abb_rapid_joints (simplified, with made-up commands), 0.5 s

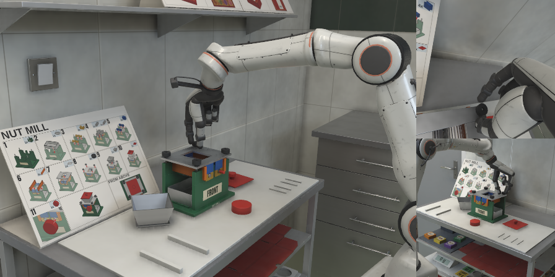R joints -11 17 83 -48 62 37, 737 59 171, 2 -2 -100, 87 -49 3, 13, tips 18 44 175, 33 93 179, 9 63 95, -14 60 82, -32 59 74. Torso joints 408. Base. Camera -191 907 530, 69 -67 -27, -69 -72 2
MoveAbsJ [-11.4,17.3,82.9,-47.7,61.9,36.8], v10, fine, tool0;
g_MoveTo 12.8;
Set_thumb [17.6,43.7,175.5];
Set_index [33.2,93.1,178.6];
Set_middle [9.4,62.5,94.6];
Set_ring [-14.0,60.3,81.6];
Set_little [-31.6,58.6,73.8];
Set_torso [407.9];
Set_base [0.0,0.0,0.0];

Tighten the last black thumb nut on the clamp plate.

MoveAbsJ [-4.6,13.9,87.4,-19.6,46.8,-1.6], v300, fine, tool0;
g_MoveTo 13.9;
Set_thumb [18.7,40.4,176.1];
Set_index [27.8,90.1,177.9];
Set_middle [9.4,61.7,99.8];
Set_ring [-13.9,57.5,88.5];
Set_little [-30.1,55.9,79.0];
